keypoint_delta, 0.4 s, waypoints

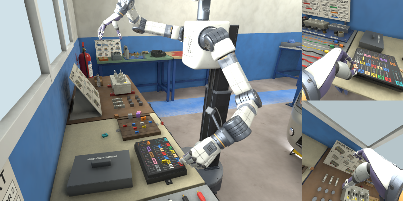R -241 91 1171, 0 100 0, -98 0 -19, 96, tips 15 -12 123, 21 106 124, 4 106 125, -13 107 122, -28 104 102. L 123 482 567, -51 76 41, 64 1 77, 4, tips 15 -34 124, 15 -62 125, 6 -44 63, -10 -42 56, -22 -41 51. Base. Camera 1352, 0 39 92, 100 0 0

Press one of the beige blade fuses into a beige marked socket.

R500500500t500500500 L440468548585551436585550450t502482493i504519493m500500500r500500500l500500500 B500500500
